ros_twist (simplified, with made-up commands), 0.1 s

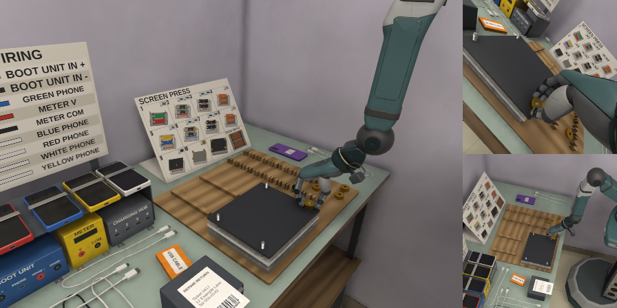R 453 161 85, 0 2 -100, 95 32 0, 20, tips 11 30 124, 24 64 125, 6 65 125. Base. Camera 83 735 563, 68 -57 -46, -63 -77 1

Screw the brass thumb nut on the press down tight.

twist: {linear: {x: -0.004, y: -0.004, z: 0.002}, angular: {x: 0.70, y: 0.12, z: -0.98}}
gripper: {position: 0.004}
thumb: {thumb_x: 0.000, thumb_y: 0.000, thumb_z: 0.000}
index: {index_x: 0.003, index_y: -0.009, index_z: -0.003}
middle: {middle_x: 0.000, middle_y: 0.000, middle_z: 0.000}
cmd_vel: {linear: {x: 0.000, y: 0.000}, angular: {z: 0.00}}
